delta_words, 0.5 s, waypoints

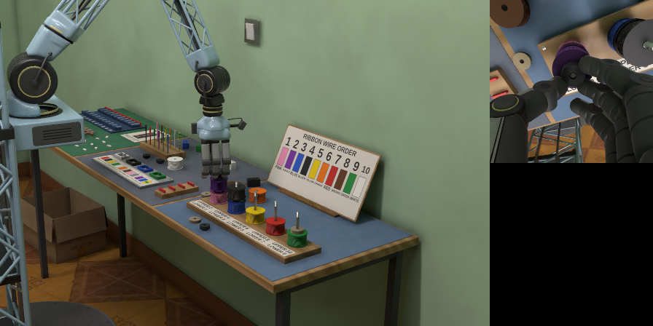R -88 701 2094, 1 100 0, 21 0 -98, 11, tips 0 -17 175, 30 18 178, 0 17 178, -30 10 176. Base. Camera 821, 0 31 95, 100 -1 0

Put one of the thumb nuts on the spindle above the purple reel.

R right 4 down 1 away 16 tipaway 1 cw 57 tipleft 1 close 11t500504498i500494498m500497499r500502501
